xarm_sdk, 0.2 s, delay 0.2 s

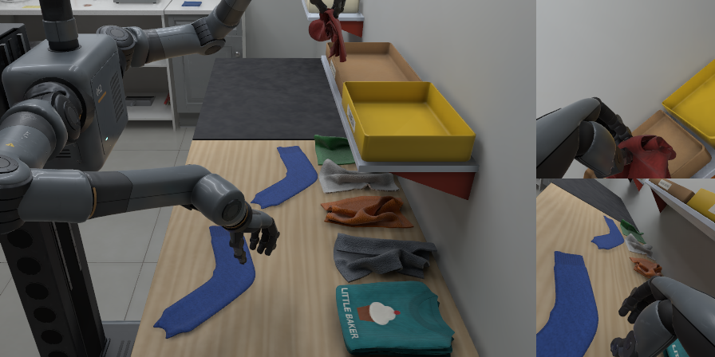R 451 -247 114, 1 0 -100, 58 81 0, 31, tips 17 23 123, 26 71 125, 6 71 124, -15 71 121. L 656 220 508, 30 -2 -95, -95 6 -30, 2, tips 12 -40 122, 24 -57 125, 6 -60 126, -13 -52 122. Base. Camera 477 -1061 782, 1 86 -51, 100 -1 0
right.set_servo_cartesian([451.0, -247.4, 114.2, 179.8, 0.3, 144.2])
right.set_gripper_position(278)
right.move_thumb(16.6, 22.9, 123.4)
right.move_index(25.7, 70.9, 124.7)
right.move_middle(5.6, 70.6, 124.4)
right.move_ring(-14.7, 70.7, 120.8)
left.set_servo_cartesian([655.6, 220.3, 508.0, -162.5, 0.0, -93.9])
left.set_gripper_position(22)
left.move_thumb(12.5, -39.5, 121.9)
left.move_index(24.4, -57.0, 125.2)
left.move_middle(5.6, -60.0, 125.9)
left.move_ring(-13.0, -51.8, 121.6)
base.move(0.0, 0.0, 0.0)

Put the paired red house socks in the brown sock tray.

right.set_servo_cartesian([450.8, -247.3, 114.4, 179.8, 0.3, 144.2])
right.set_gripper_position(281)
right.move_thumb(16.7, 22.6, 123.4)
right.move_index(25.9, 70.5, 124.5)
right.move_middle(5.6, 71.3, 124.4)
right.move_ring(-14.9, 70.6, 120.8)
left.set_servo_cartesian([665.3, 219.5, 506.3, -162.5, 0.0, -93.4])
left.set_gripper_position(0)
left.move_thumb(22.0, -72.6, 104.8)
left.move_index(22.5, -33.8, 114.4)
left.move_middle(5.6, -45.7, 119.1)
left.move_ring(-13.0, -49.9, 120.8)
